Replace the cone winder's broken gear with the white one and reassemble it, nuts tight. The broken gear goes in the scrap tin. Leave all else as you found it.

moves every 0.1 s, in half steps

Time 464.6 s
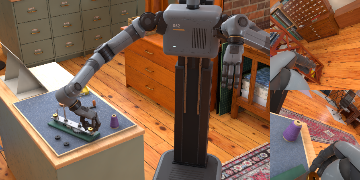C527 R435756651499600499599500488024t517527623i525567625m506567624r487540566e455687727 L587667592501600501529499596096t517513622i529394623m506393625r482393621e668664651

Rt500504500
Rt501503499i500498499m500499500
Rt501507498i500497499m500499499r500500497
Rt501511497i500495498m500497498
R502500504500516500500r500500497
R504502504500560500500t501511498i499493499m500496499r500500497
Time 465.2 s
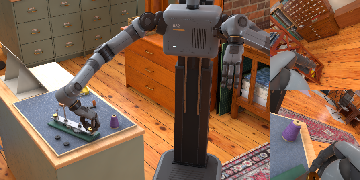C527 R435756651499600499599500487020t517529623i525566624m506565624r487540564e455687728 L587667592501600501529499596096t517513622i529394623m506393625r482393621e668664651

R504502504500598500500r500500497
R504500506498614500500t501511497i499493498
R502502504498614500500t502512497r500500497
R502502504498606500500
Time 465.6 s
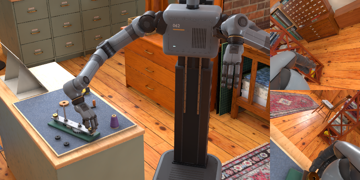C527 R435756651499600500558500418019t515530623i525565624m506565624r487540560e457690750 L587667592501600501529499596096t517513622i529394623m506393625r482393621e668664651

R502502502498600502500t503511497m500496499r500501497
R504502502498598500500
R504502502498596500500e559566509
R504502500498600502500m500497499r500501499
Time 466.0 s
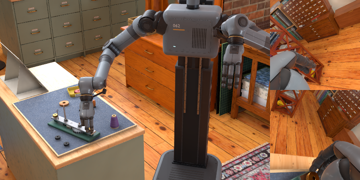C527 R435756651500600500487500401019t516529623i525565624m506564624r487541558e466696763 L587667592501600501529499596096t517513622i529394623m506393625r482393621e668664651

R504502500498604502500
R502502498498610502500
R502502498500614502500
R502502498502618502500
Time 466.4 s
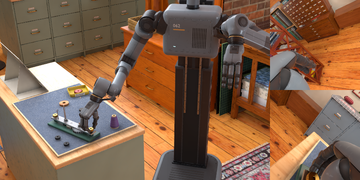C527 R435757651501600499419500442019t516529623i525565624m506564624r487542557e487714755 L587667592501600501529499596096t517513622i529394623m506393625r482393621e668664651

R500500498502618502500e554534371
R502500500502598502500
R502500500502554504500
Rt502508498i500497499m500498499r500501500
